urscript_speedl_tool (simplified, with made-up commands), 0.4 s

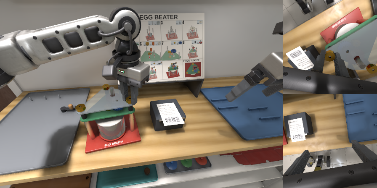R 293 193 255, -7 94 34, 98 0 20, 110. L -37 244 298, 0 100 0, -85 0 53, 24. Base. Camera 419, 0 60 80, 100 0 0

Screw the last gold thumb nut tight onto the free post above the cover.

right: speedl(in_tool([0.000, 0.000, 0.000, 0.00, 0.00, 0.00]), a=5)
right: rq_move(0)
left: speedl(in_tool([0.000, 0.001, 0.000, 0.00, 0.00, 1.04]), a=5)
left: rq_move(255)
set_base([0.000, 0.000, 0.000])
